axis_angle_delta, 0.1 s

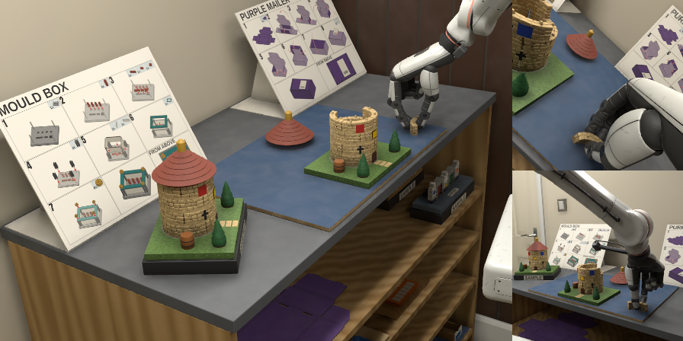R 441 -312 35, 0 0 -100, 100 1 0, 8, tips 21 49 177, 34 78 178, 9 78 179, -14 57 94, -30 56 85. Base. Camera 31 1316 708, 41 -80 -43, -90 -43 -6

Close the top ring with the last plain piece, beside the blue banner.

position: 0.0 0.0 0.0; gripper: 0.0; thumb: 0.1 1.2 -0.4; index: -0.1 -0.5 -0.1; middle: 0.0 -0.2 -0.2; ring: 0.0 0.0 -0.3; little: 0.1 0.1 -0.3
base: 0.0 0.0 0.0
